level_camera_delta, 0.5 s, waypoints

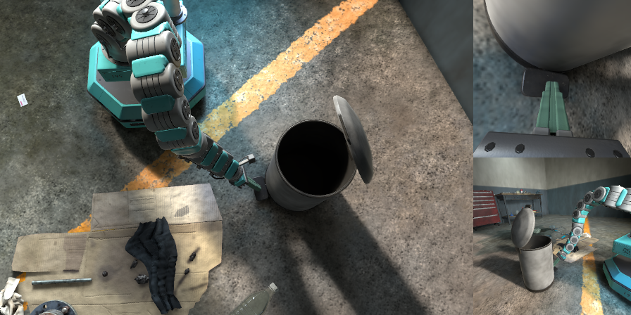R 94 1247 243, 61 76 -22, 20 -41 -89, 0. Camera 1296, 1 96 28, 100 -1 0

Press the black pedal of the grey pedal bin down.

R500443501497497496500
